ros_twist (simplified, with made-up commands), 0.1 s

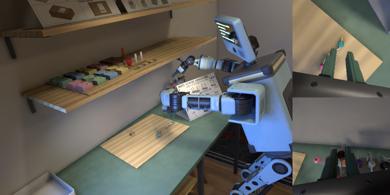R 804 -298 277, 74 21 -64, 29 -96 2, 15. L 612 47 79, 8 -25 -96, -93 -36 2, 20. Base. Camera -251 1272 916, 61 -68 -40, -77 -62 -12

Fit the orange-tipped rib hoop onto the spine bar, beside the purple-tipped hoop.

right_twist: {linear: {x: 0.002, y: 0.002, z: -0.088}, angular: {x: 0.00, y: 0.00, z: 0.00}}
right_gripper: {position: 0.000}
left_twist: {linear: {x: 0.000, y: 0.000, z: 0.000}, angular: {x: 0.00, y: 0.00, z: 0.00}}
left_gripper: {position: 0.020}
cmd_vel: {linear: {x: 0.000, y: 0.000}, angular: {z: 0.00}}
